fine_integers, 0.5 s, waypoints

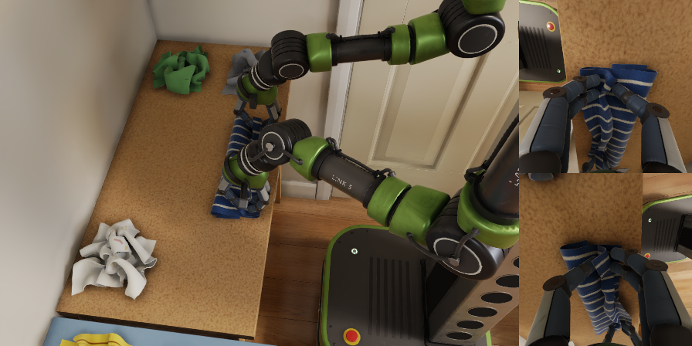R 444 -174 789, 0 0 -100, -100 7 0, 14, tips 0 -17 145, 12 16 147, -12 13 147. L 444 40 782, 6 1 -100, 100 0 6, 16, tips 0 18 145, 12 -16 147, -12 -16 147. Base. Camera 310 586 1697, 10 -56 -82, -99 -14 -3
44423,-17408,78935,-21389,23008,17,1380,0,-1659,14536,1151,1555,14672,-1152,1306,14701,44436,3963,78214,21940,21931,723,1640,0,1789,14524,1151,-1551,14661,-1152,-1572,14675,0,0,0

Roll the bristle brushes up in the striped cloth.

44418,-17410,78936,-21391,23011,20,0,0,-721,14539,1151,639,14680,-1151,214,14616,44418,3986,78256,21962,21959,594,8,0,954,14530,1152,-636,14669,-1152,-558,14682,-5,0,0
